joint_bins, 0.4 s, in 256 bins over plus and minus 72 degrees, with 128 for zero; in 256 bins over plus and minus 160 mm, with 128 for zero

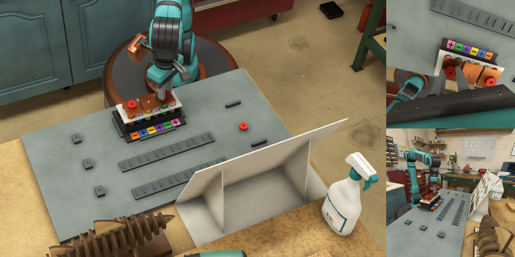R joints 19 -3 102 0 81 122, 595 -180 114, 0 0 -100, 63 -78 0, 24. Base. Camera 1774 -478 1411, -61 20 -77, 26 96 5

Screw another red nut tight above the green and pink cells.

128 128 128 128 128 187 0 128 128 128
